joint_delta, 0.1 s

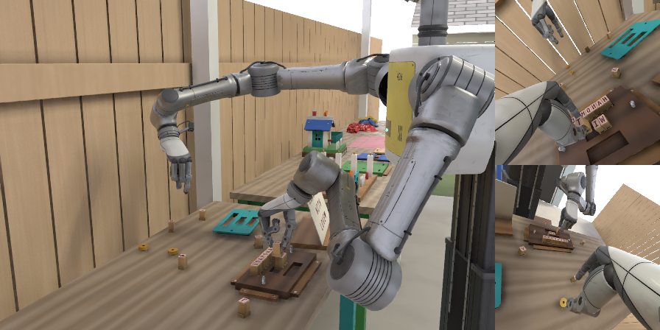R joints 80 46 -81 66 132 -77 -91, 686 -199 192, 0 0 -100, -47 88 0, 25, tips 14 22 134, 16 79 136, 7 48 80, -11 44 71. L joints 28 25 -73 131 0 -96 65, 414 -10 91, -1 0 -100, -93 37 1, 7, tips 16 -33 134, 17 -64 136, 7 -48 68, -11 -46 60. Torso joints 840. Base. Camera 448 1145 543, 3 -98 -21, -100 -3 -1

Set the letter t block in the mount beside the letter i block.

R500500500501500500500501t500501500i500500500m500500500r500500500 L495503494495487510501493t501488496i501512497m500501500r500501501 B500500500
